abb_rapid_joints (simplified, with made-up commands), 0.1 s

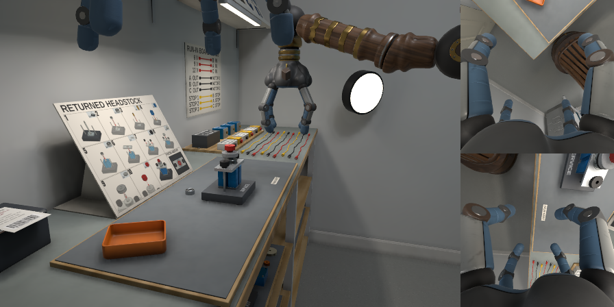R joints 6 3 16 106 -1 -109 18, 521 -415 190, 0 0 -100, 76 -65 0, 112, tips 0 -71 179, 60 0 179, 0 60 179, -60 0 179. L joints -66 62 96 120 -62 -99 37, 559 203 368, 0 0 -100, 0 -100 0, 195, tips 0 110 179, 110 0 179, 0 -110 179, -110 0 179. Torso joints 683. Base. Camera 400 524 322, 29 -93 -23, -95 -30 0
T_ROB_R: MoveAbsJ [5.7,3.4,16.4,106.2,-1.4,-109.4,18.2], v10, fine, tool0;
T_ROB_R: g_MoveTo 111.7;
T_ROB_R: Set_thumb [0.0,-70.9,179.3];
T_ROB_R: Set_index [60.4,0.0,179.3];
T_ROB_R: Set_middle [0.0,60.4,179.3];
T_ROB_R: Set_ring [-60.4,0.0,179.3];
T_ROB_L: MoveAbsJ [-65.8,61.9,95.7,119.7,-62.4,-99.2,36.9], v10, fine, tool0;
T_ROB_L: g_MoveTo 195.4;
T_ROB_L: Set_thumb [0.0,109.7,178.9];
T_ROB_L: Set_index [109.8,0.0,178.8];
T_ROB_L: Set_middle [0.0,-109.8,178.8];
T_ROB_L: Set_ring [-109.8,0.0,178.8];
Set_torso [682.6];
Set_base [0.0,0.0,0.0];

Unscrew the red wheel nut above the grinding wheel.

T_ROB_R: MoveAbsJ [4.5,3.4,17.1,106.9,-1.0,-109.9,41.8], v50, fine, tool0;
T_ROB_R: g_MoveTo 89.0;
T_ROB_R: Set_thumb [0.0,-58.9,179.3];
T_ROB_R: Set_index [47.4,0.0,179.3];
T_ROB_R: Set_middle [0.0,47.4,179.3];
T_ROB_R: Set_ring [-47.4,0.0,179.3];
T_ROB_L: MoveAbsJ [-65.8,62.2,95.7,119.7,-63.0,-98.8,36.9], v20, fine, tool0;
Set_torso [681.5];
